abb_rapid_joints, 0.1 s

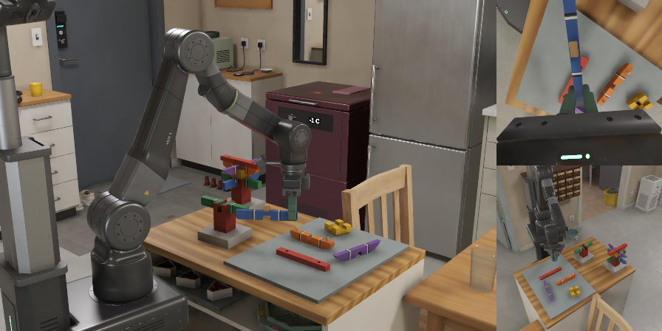R joints 2 35 88 0 57 44, 538 -82 141, 0 0 -100, 72 69 0, 13. Torso joints 460. Base. Camera -535 -1278 770, 58 76 -29, 79 -61 -1
MoveAbsJ [2.0,34.6,88.3,-0.1,56.8,44.2], vmax, fine, tool0;
g_MoveTo 12.9;
Set_torso [459.7];
Set_base [0.0,0.0,0.0];

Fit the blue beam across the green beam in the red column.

MoveAbsJ [-2.8,33.7,87.9,-0.1,58.5,39.7], vmax, fine, tool0;
g_MoveTo 0.0;
Set_base [0.0,0.1,0.0];
